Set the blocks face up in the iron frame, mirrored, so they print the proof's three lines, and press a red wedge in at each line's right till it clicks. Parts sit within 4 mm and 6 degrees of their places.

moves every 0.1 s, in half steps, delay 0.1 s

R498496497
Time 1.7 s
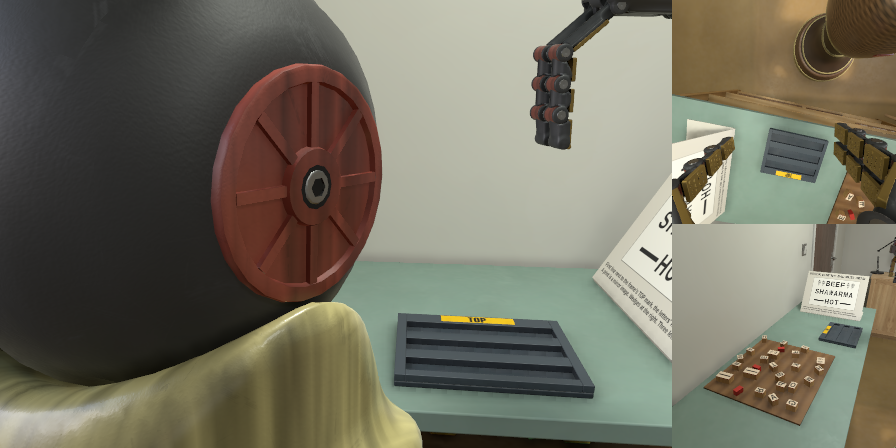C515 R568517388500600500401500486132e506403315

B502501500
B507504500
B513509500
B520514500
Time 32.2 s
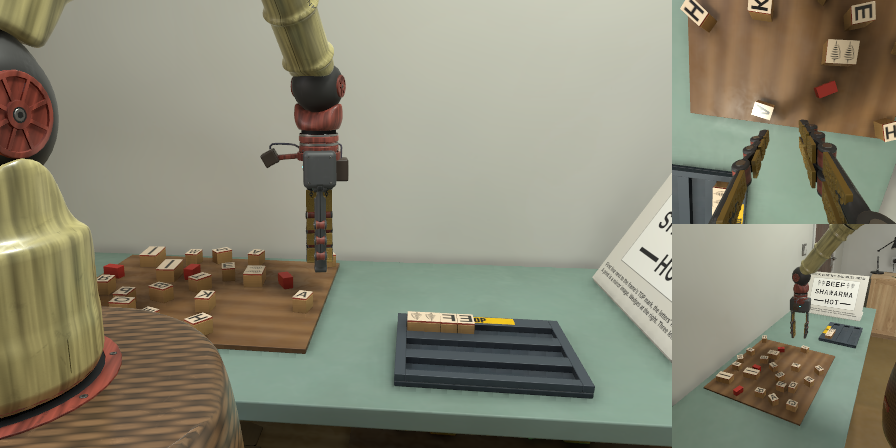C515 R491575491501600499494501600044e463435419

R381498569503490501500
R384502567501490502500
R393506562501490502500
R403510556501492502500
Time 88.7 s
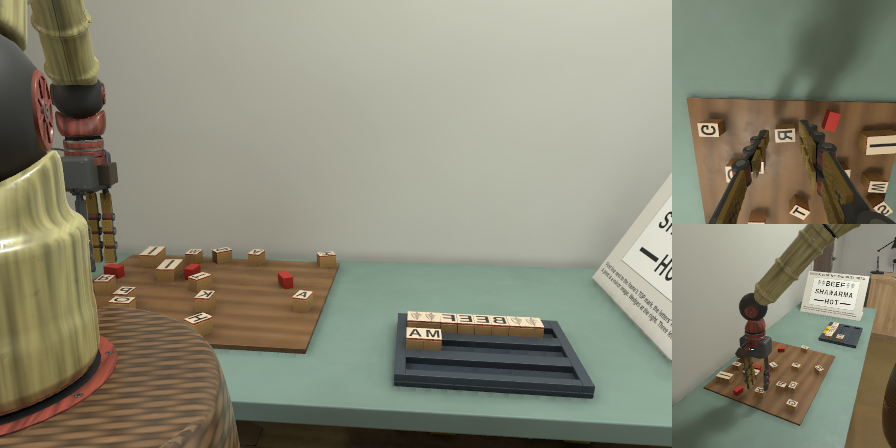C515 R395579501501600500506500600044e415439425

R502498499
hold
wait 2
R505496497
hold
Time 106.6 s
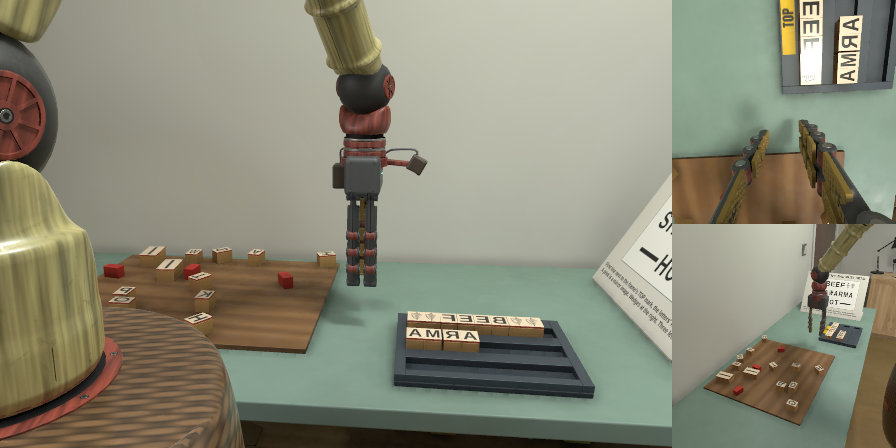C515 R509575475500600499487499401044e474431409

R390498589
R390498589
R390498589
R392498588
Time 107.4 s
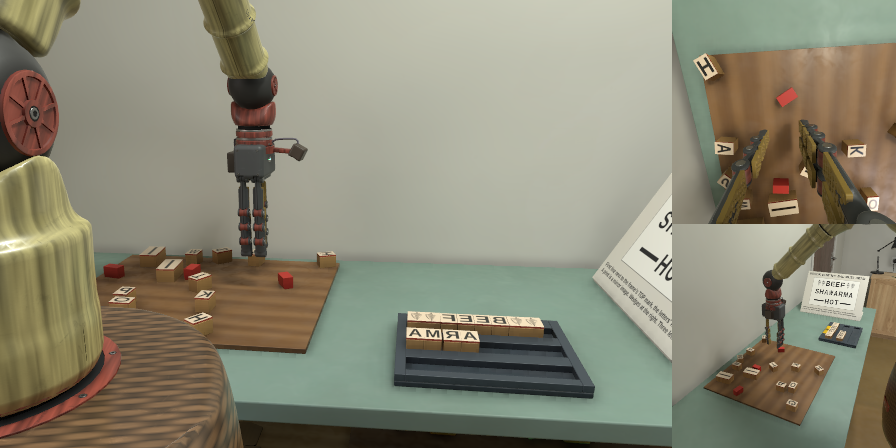C515 R465575512501600499485499401044e451442430

R393504587
R401508580
R412510572501502502500
R433510555
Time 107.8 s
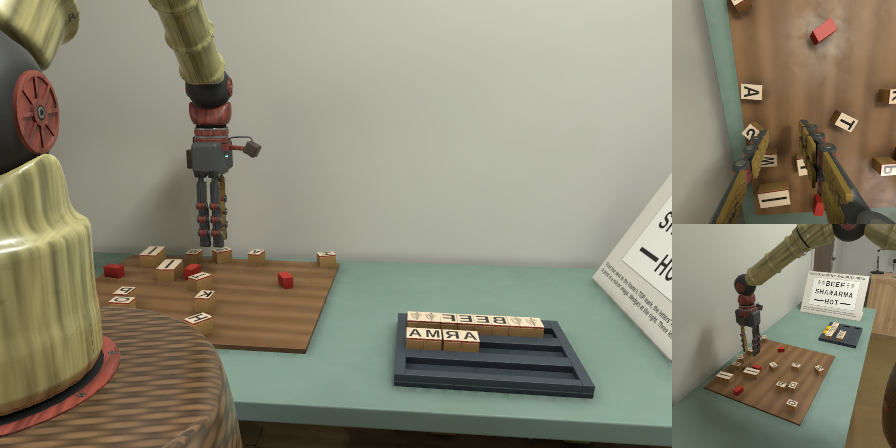C515 R443576531501600499485499401044e440453441

R453508539
R474504520
R491500508
hold
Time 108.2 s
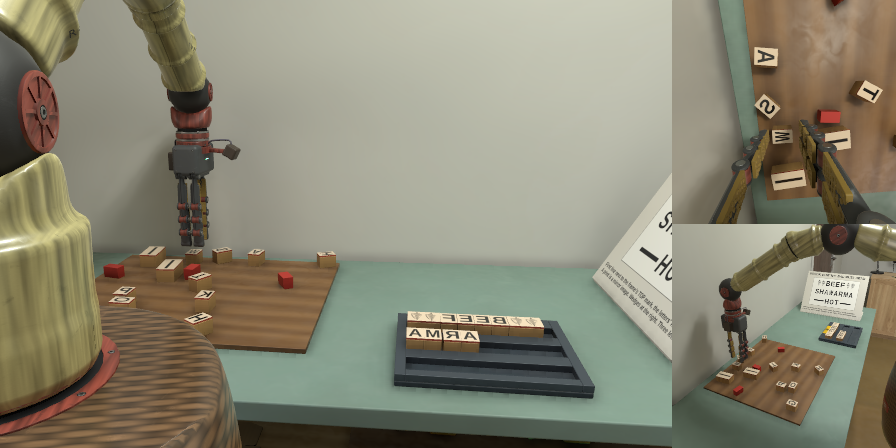C515 R431579540500600499484499401044e434461446

R502498499
hold
hold
hold
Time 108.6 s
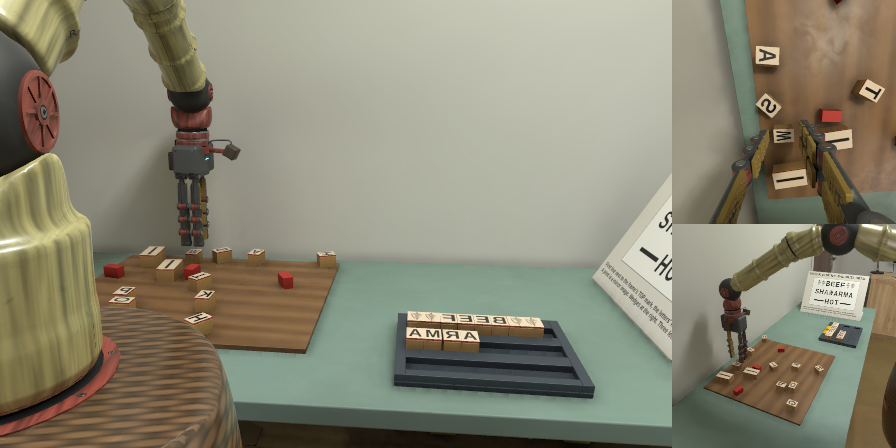C515 R431579540500600499484499401044e434462446

hold
R502496496
hold
R502496496
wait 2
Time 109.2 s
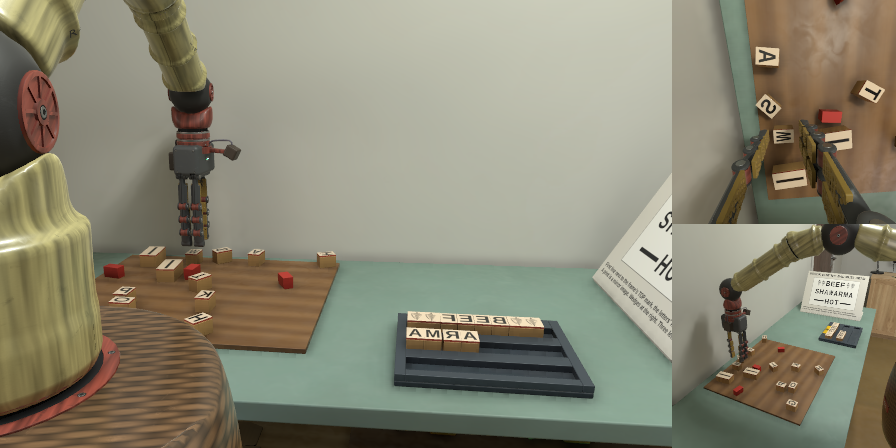C515 R431579540500600500484499401044e434462446

hold
R501510497
R501522497
R501530497
R500528500
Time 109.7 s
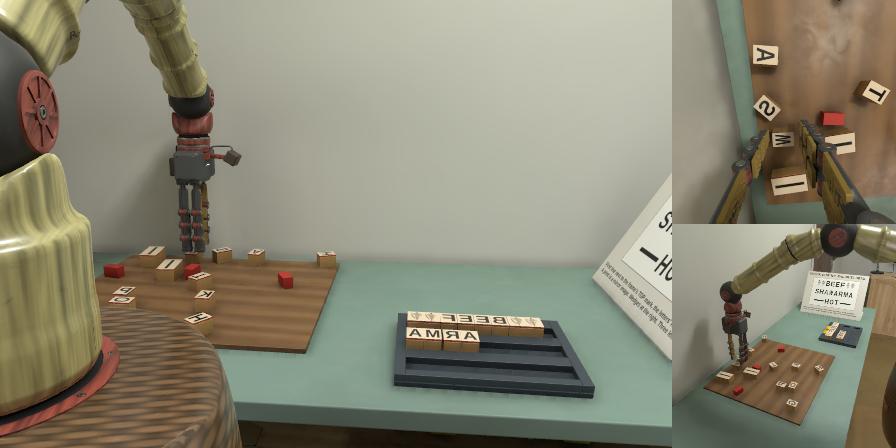C515 R432582540500600499484499401044e434463447

R499520498
R501510497
hold
hold
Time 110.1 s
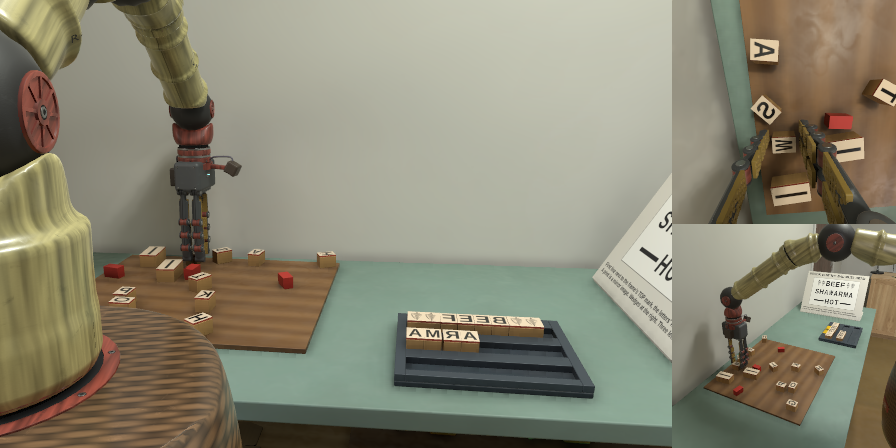C515 R431587540500600499484499401044e434466448

R501496497502500499480
hold
hold
hold
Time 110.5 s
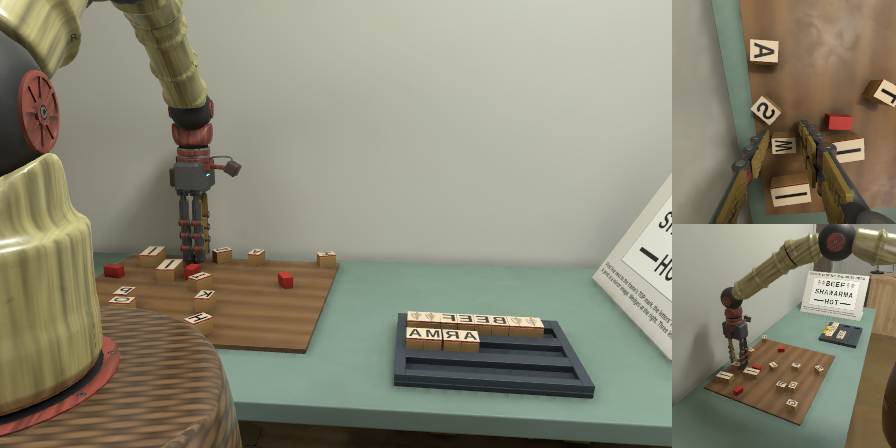C515 R432587540500600500484500401044e434466448

hold
hold
hold
hold
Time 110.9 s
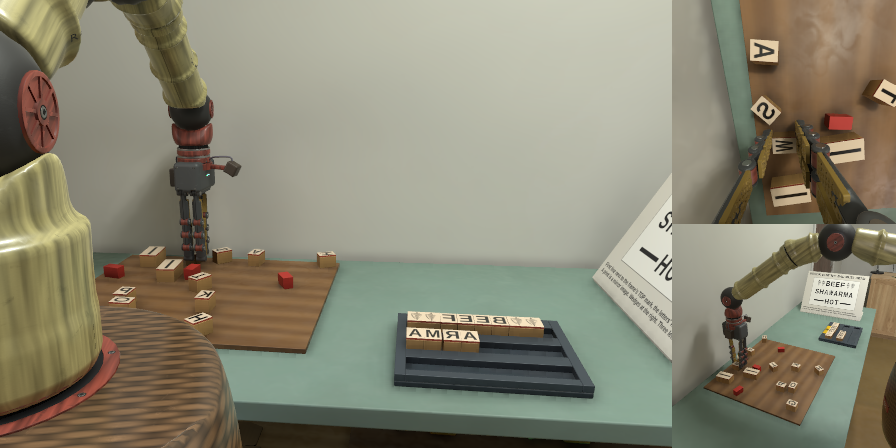C515 R432587540500600500484500401033e434466448

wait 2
R501486497
R501472497
R501452497
R507442492
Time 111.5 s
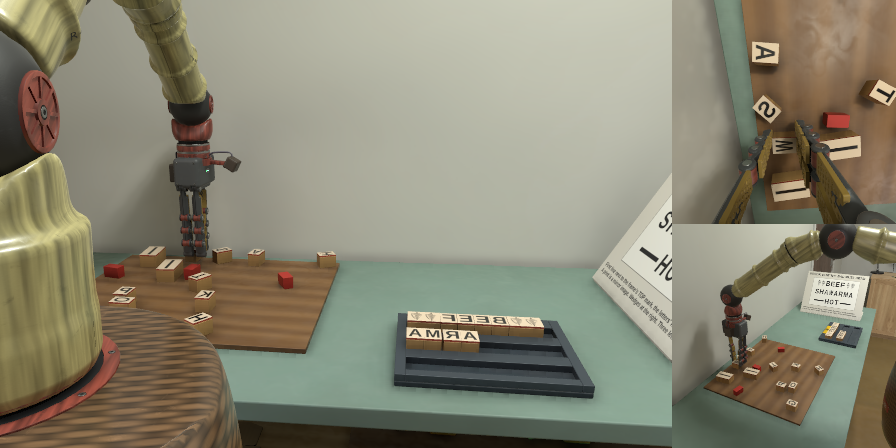C515 R432583540500600500484500401033e434464447

R525450476
R550466459
R578484436
R597492421498498501500
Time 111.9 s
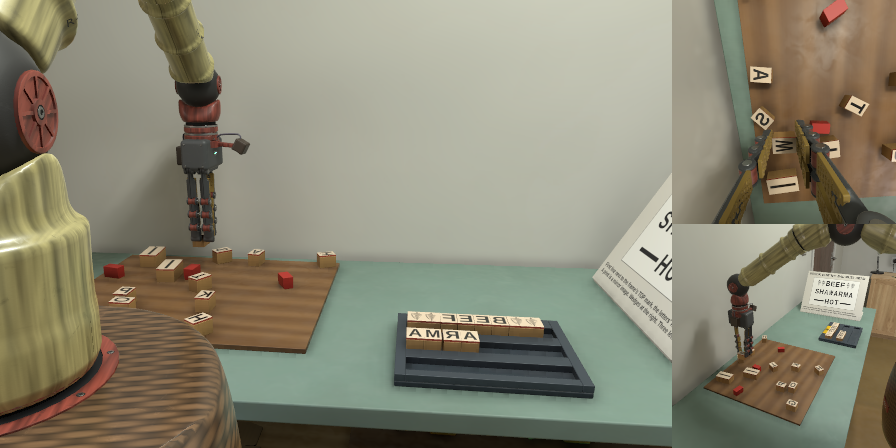C515 R437575536500600501484501401033e437455442

R607496410
R608494412
R608496412
R608496412
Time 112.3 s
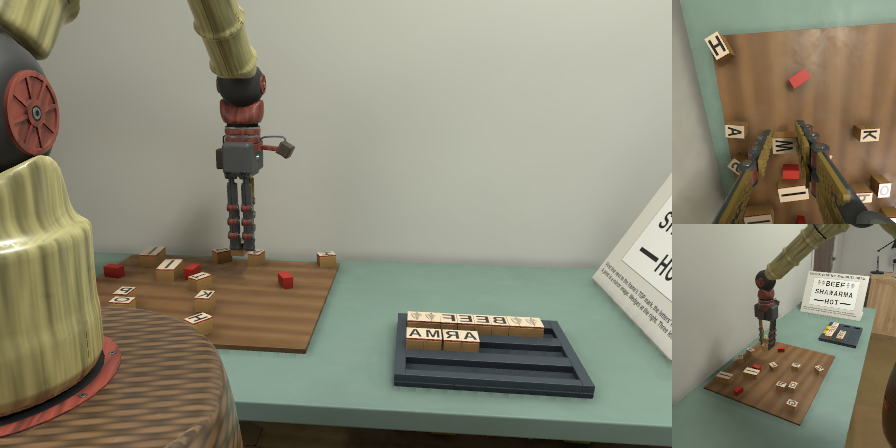C515 R459575518499600501485501401033e448444433

R607496410
R607496410
R607498410499498498500
R607496413
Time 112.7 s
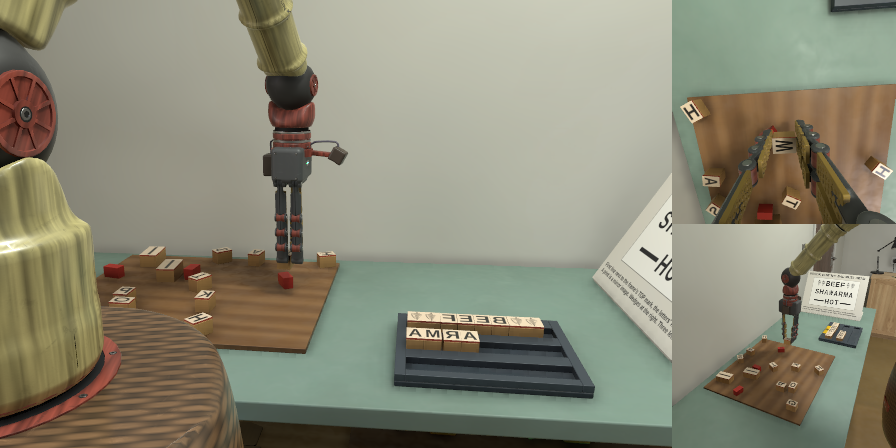C515 R485575497499600501485500401033e460437422

R607496413
R607496413
R607496413
R607496410
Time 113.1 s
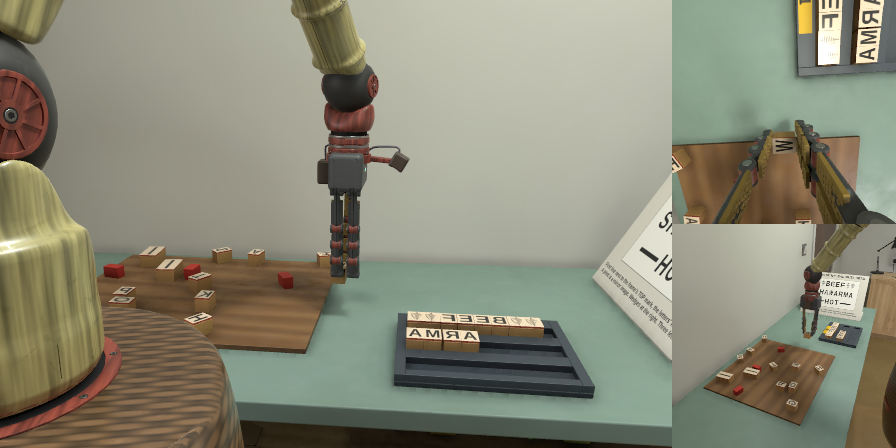C515 R508575478499600501486501401033e471433413

R607496410
R607498410499498498500
R607500413
R606502415
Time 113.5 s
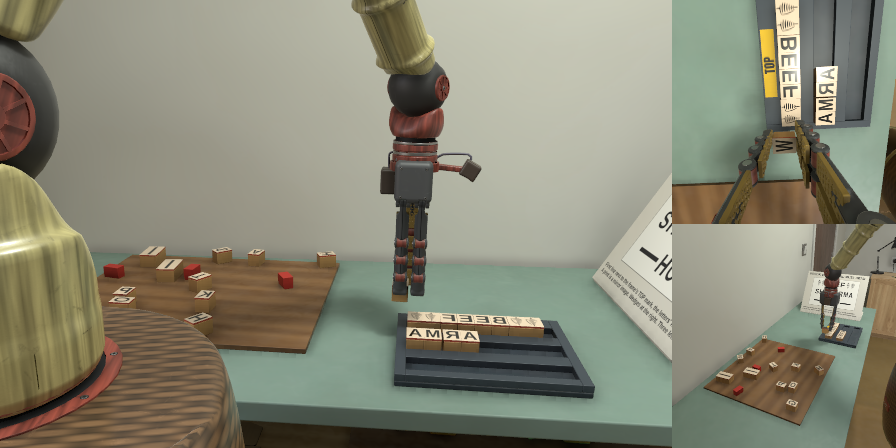C515 R531575459499600501487501401033e482431403

R597506421
R586510429
R567508445
R549506460
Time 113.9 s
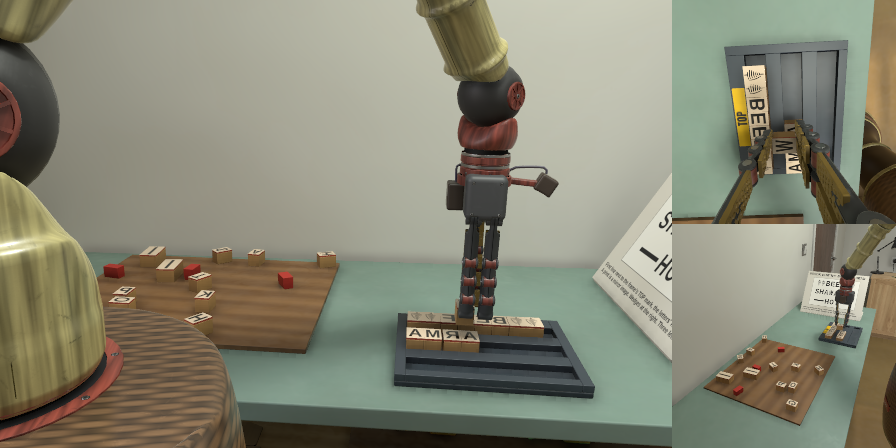C515 R551577442499600501487500401033e493434395

R526504478
R511500491
R502498496
R501496497500500500500
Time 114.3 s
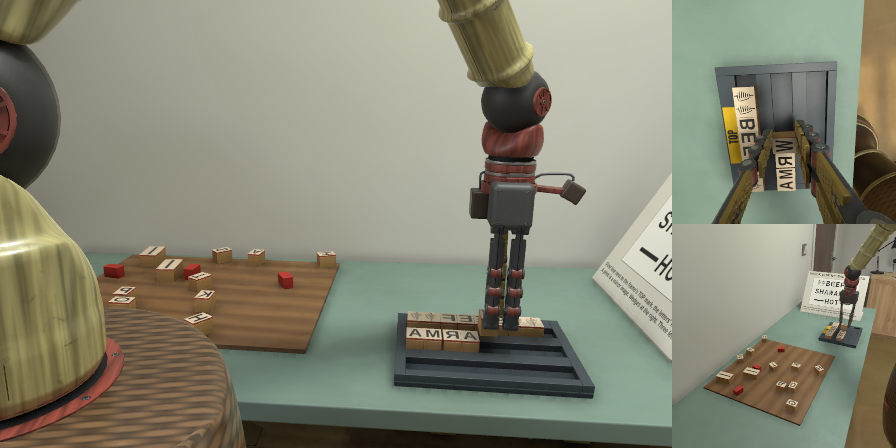C515 R556578439500600500487500401033e497435393

hold
hold
hold
hold
R496496500
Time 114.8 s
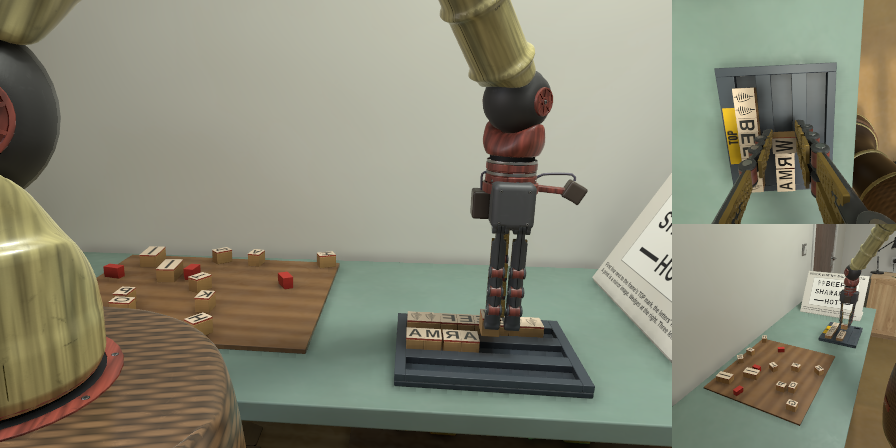C515 R557578438500600500487500401033e497435393

hold
hold
hold
R498508497500498500500
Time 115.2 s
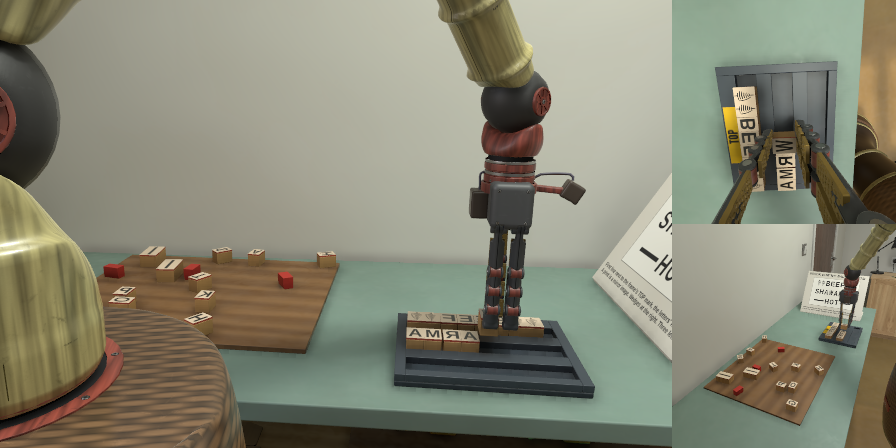C515 R556578439500600500487500401033e497435393

R498518497
R499524498
R499520498
R499518498
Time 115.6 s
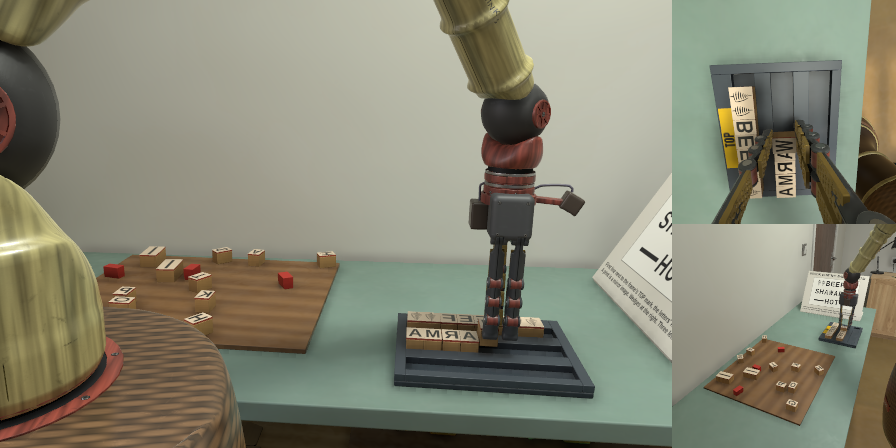C515 R556582439500600500488500401033e499438394

R496516498
R496512498
R496508498
hold
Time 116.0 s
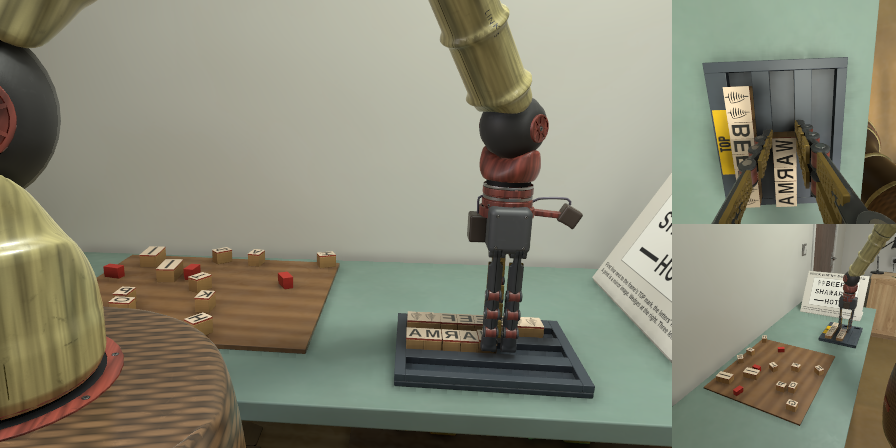C515 R556586439500600500488500401033e500440396

hold
hold
R499498498500500500511
hold
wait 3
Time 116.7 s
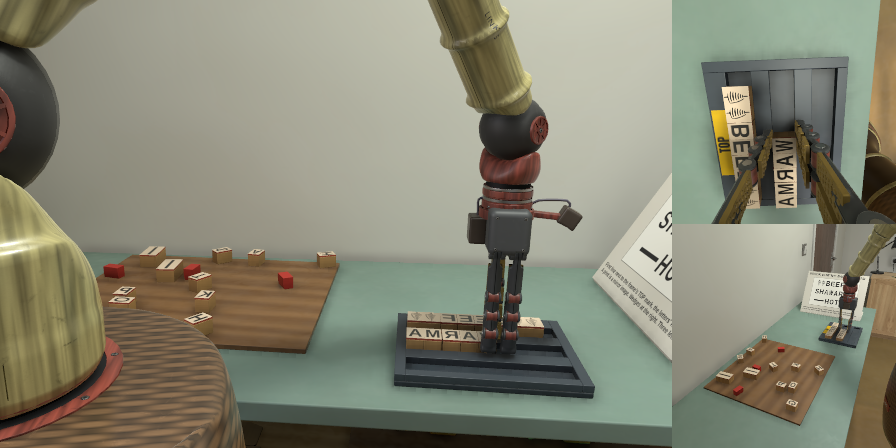C515 R556587439500600500488500401034e500440396

hold
hold
hold
R496490498
R496480498
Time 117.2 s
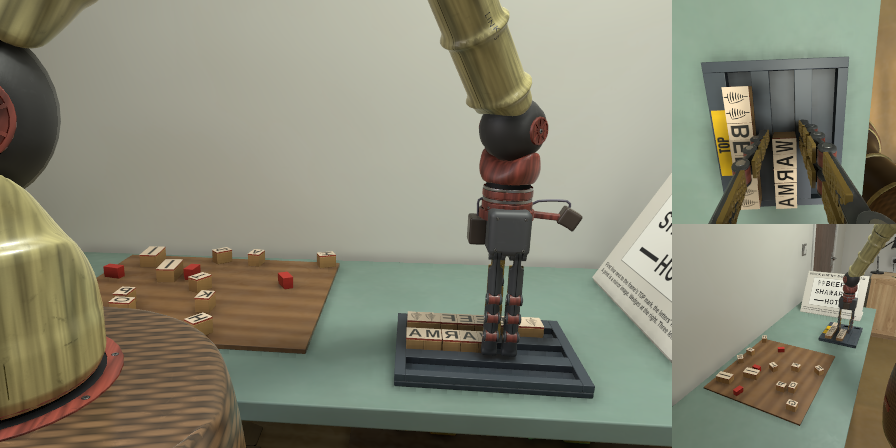C515 R556587439500600500488500401044e500440396

R495464503
R489448509
R470444529
R445458553500502500500
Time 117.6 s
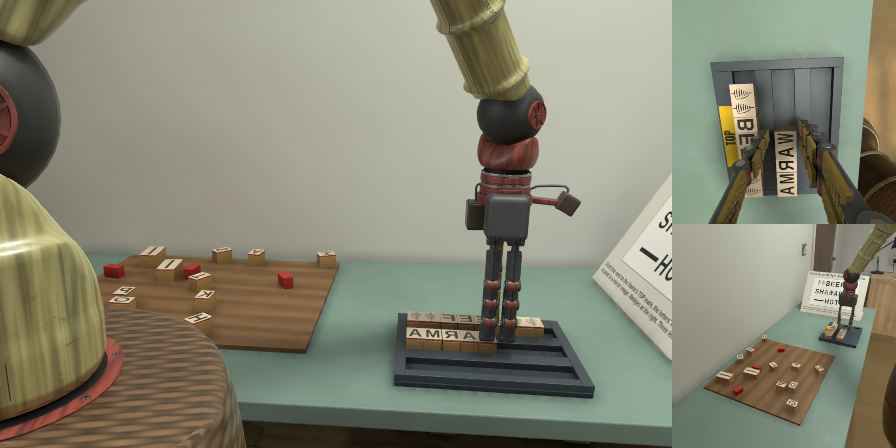C515 R555582439500600500488500401044e497436394

R425476574
R413490585500504500500
R412496591501504502500
R411498589501504502500
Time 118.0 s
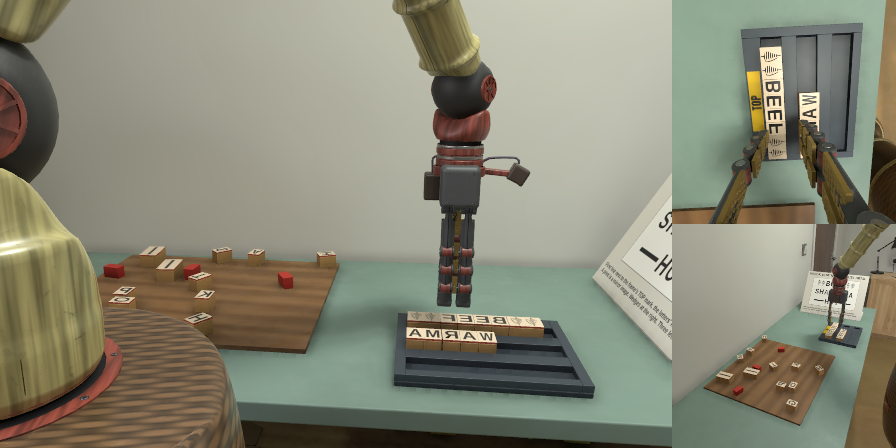C515 R541575455500600500486500401044e488433400

R411498589501504502500
R409496590501504502500
R409496590503504501500
R409496590503504501500
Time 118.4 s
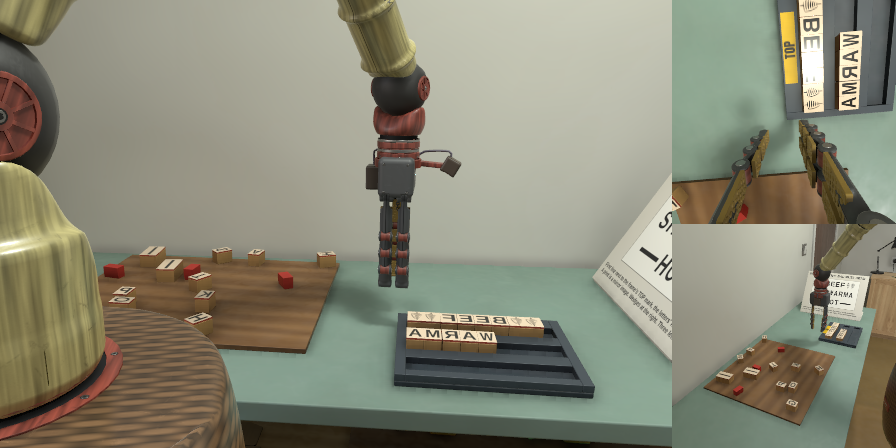C515 R524575472500600499483499401044e479435411

R412496591
R412496591501504502500
R409498590501504502500
R410498592503504501500
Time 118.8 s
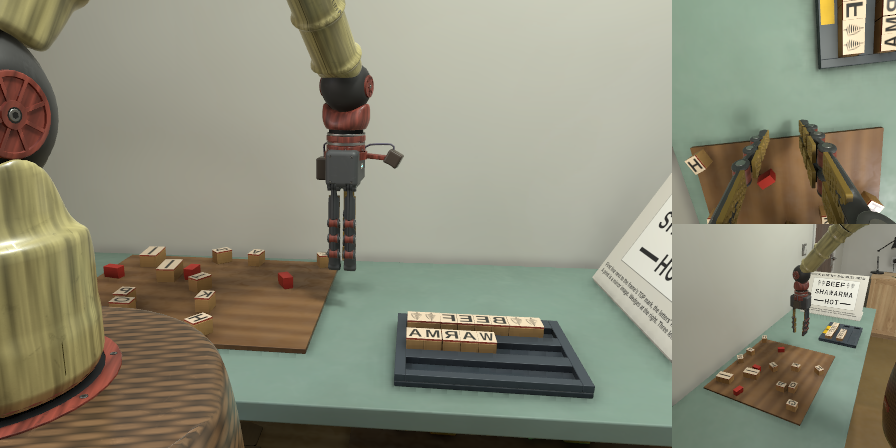C515 R503575494500600499480499402044e470439421

R410496592503504501500
R411496589503504501500
R412498591503504501500
R411502589
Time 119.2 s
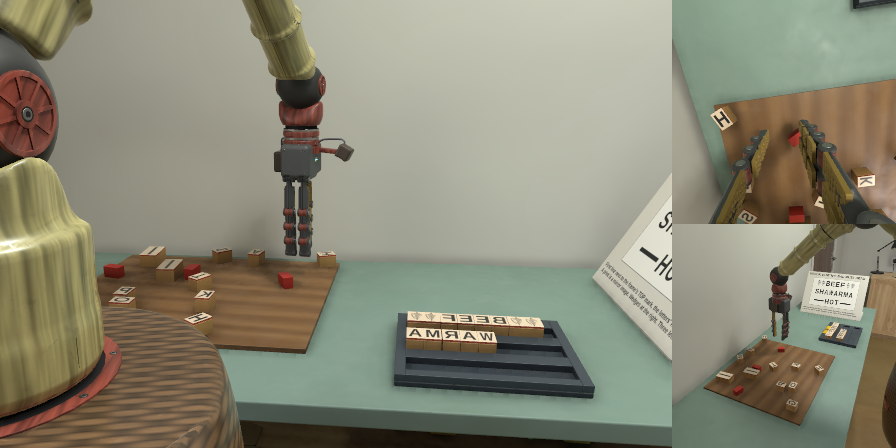C515 R483575515500600499477499403044e460446431

R415504584501504502500
R422508577
R436510565503502501500
R453508546503502501500
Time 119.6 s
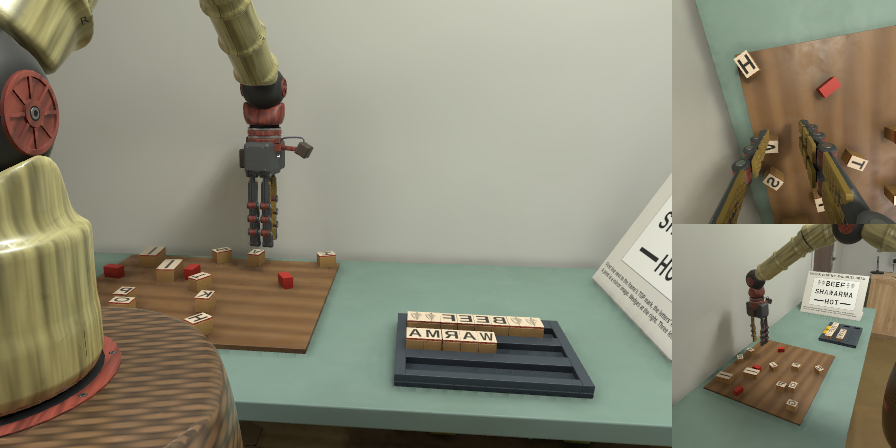C515 R467576531500600499475499403044e451457442

R469504527
R486500512
R495498503
hold
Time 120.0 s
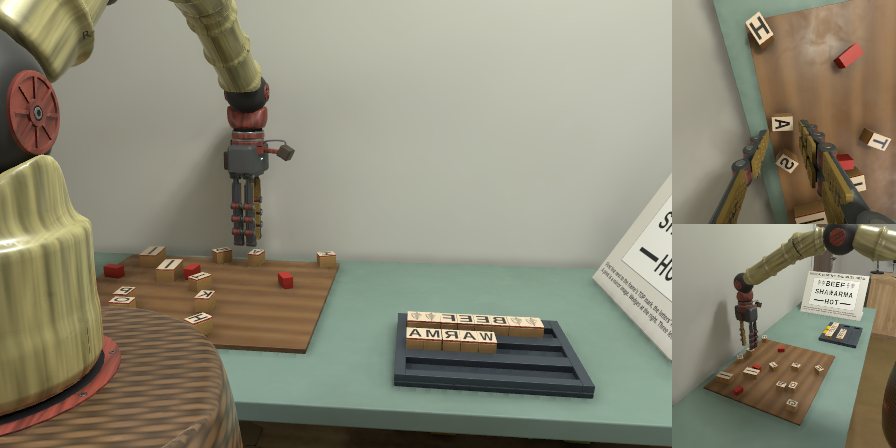C515 R458579541500600499474499404044e448463446

hold
R499496498
hold
R499504498
R499516498
